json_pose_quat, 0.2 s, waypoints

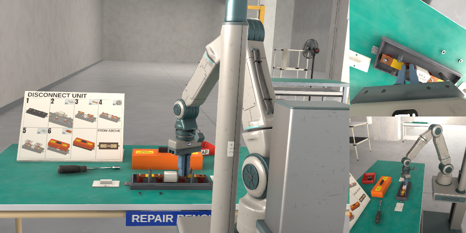R 429 167 898, 0 0 -100, -50 87 0, 9. Base. Camera -860 358 1339, 98 -12 -18, -11 -99 4
{"arm": {"position": [0.429, 0.167, 0.898], "rotation": [0.002, 0.258, -0.966, -0.001], "gripper": 0.009}, "base": [0.000, 0.000, 0.000]}

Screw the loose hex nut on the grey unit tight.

{"arm": {"position": [0.430, 0.167, 0.898], "rotation": [0.002, 0.249, -0.968, -0.001], "gripper": 0.000}}
